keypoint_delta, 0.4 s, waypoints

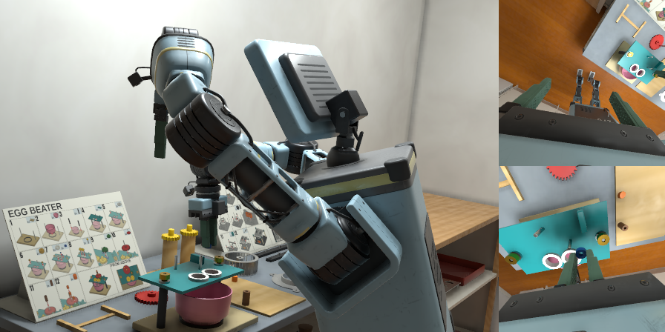R -60 514 1846, 12 99 -8, 57 0 82, 18. L -139 212 1436, 0 100 0, 26 0 97, 110. Base. Camera 1544, 1 16 99, 100 -9 0

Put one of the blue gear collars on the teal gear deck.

R426505464509499516488499486 L500501500499499500500499500 B500500500
